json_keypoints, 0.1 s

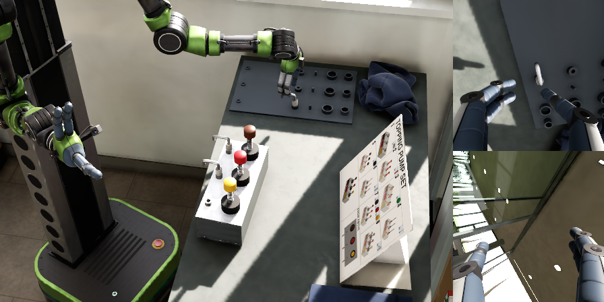R 491 -373 630, 68 -24 69, -65 24 72, 126, tips 0 -75 146, 12 74 147, -12 74 147. L 490 538 120, 0 -1 -100, -5 100 -1, 40, tips 0 29 146, 12 -29 147, -12 -28 147. Base. Camera 1275 -983 1551, -40 58 -71, 84 55 -3
{"right": {"points": [409.6, -344.4, 546.9, 538.6, -390.8, 577.6, 443.4, -355.9, 682.8], "thumb": [0.0, -74.9, 145.6], "index": [11.5, 73.7, 146.7], "middle": [-11.5, 73.7, 146.7]}, "left": {"points": [490.3, 539.3, 240.0, 488.7, 568.5, 119.7, 491.7, 508.2, 120.2], "thumb": [0.0, 29.1, 145.5], "index": [11.5, -28.8, 146.6], "middle": [-11.5, -28.1, 146.8]}, "base": [0.0, 0.0, 0.000]}

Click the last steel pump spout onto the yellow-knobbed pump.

{"right": {"points": [409.7, -344.1, 546.9, 538.6, -390.6, 577.6, 443.4, -355.7, 682.8], "thumb": [0.0, -74.8, 145.6], "index": [11.5, 73.6, 146.8], "middle": [-11.5, 73.6, 146.8]}, "left": {"points": [497.2, 571.3, 223.2, 496.4, 602.0, 103.3, 498.5, 541.2, 103.1], "thumb": [0.0, 30.0, 145.0], "index": [11.5, -28.7, 146.7], "middle": [-11.5, -28.0, 146.6]}}
